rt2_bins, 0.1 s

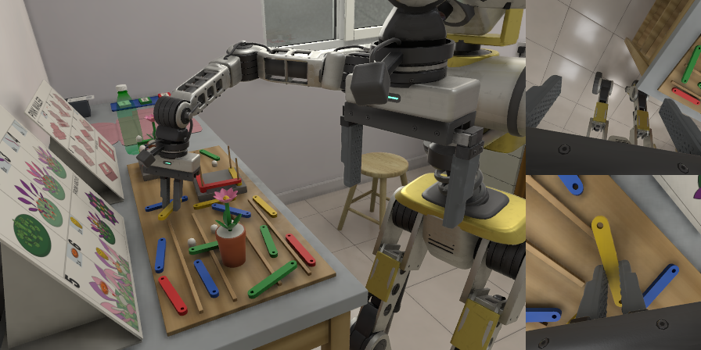R 487 -393 937, 18 -6 -98, 63 -76 16, 14. L 447 140 1152, 0 0 -100, 0 -100 0, 110. Base. Camera 770 339 1355, -54 -72 -43, -78 62 -7

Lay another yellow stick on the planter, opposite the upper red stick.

0 120 124 145 131 131 106 231 128 128 128 128 128 128 0 128 128 128
